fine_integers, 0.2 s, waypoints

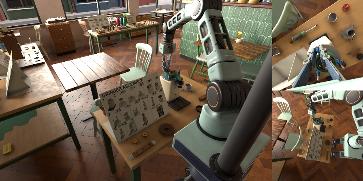R 572 -261 235, 0 0 -100, -26 -97 0, 14. Base. Camera -136 486 734, 68 -46 -57, -58 -82 -3
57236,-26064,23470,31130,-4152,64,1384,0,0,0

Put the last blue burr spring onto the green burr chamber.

57235,-26063,23370,31136,-4155,62,2908,-3,9,0
